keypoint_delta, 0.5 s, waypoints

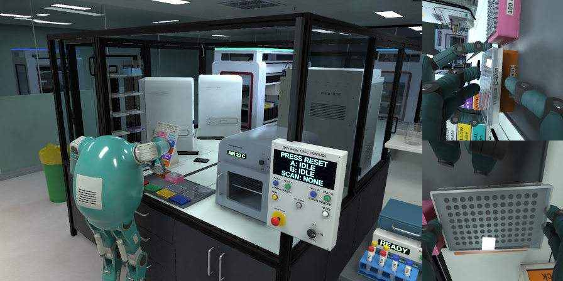R -409 867 2323, 2 100 6, -76 -2 65, 123, tips 0 -71 146, 12 70 147, -12 70 147. L -455 864 2252, 85 24 47, -17 97 -20, 30, tips 0 24 145, 12 -23 147, -12 -23 146. Base. Camera 938, 0 26 96, 100 -1 0

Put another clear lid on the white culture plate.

R500504505490497501511503482t500522505i500483504m500483504 L500500500499504499501496501t500501500i500500500m500500500 B500500500
